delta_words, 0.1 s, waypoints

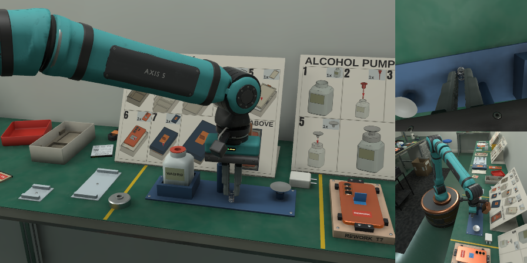R 68 481 832, 0 100 0, -98 0 19, 11. Camera 518, 0 38 92, 100 1 0

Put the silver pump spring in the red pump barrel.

R left 5 up 88 away 3 tipaway 0 close 3
